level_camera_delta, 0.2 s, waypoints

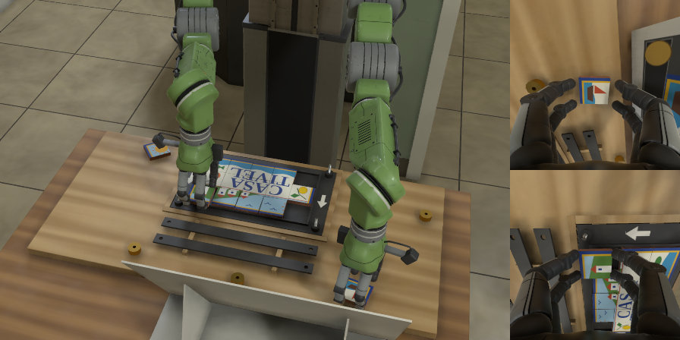R -110 952 1000, 0 100 0, 23 0 97, 45, tips 18 -29 146, 18 32 146, -18 32 146, -18 -30 146. L 195 960 761, 0 100 0, -44 0 -90, 56, tips 18 36 146, 18 -36 146, -18 -37 146, -18 36 146. Base. Camera 1004, 0 66 75, 100 -1 0

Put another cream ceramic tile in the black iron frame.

R502512500500500500485t500508498i500488498m500489498r500510498 L500514500500500500499i500500500m500500500r500500500 B501499500
